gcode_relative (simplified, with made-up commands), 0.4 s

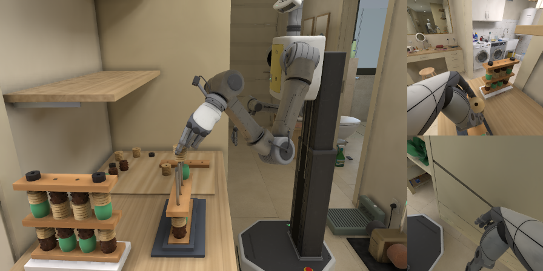R 223 -246 842, -38 0 -93, 93 2 -38, 104, tips 9 -10 133, 25 112 135, 7 113 135, -11 113 131. L 527 627 1125, 53 -11 -84, -15 -99 3, 19, tips 15 -27 134, 16 -76 135, 7 -49 68, -12 -46 60. Base. Camera 446 1361 1400, 2 -95 -31, -100 -2 -1

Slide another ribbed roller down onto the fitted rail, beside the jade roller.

T2 G91 G1 X-0.7 Y-0.7 Z-56.1 A0.0 B0.0 C0.0 S3.6
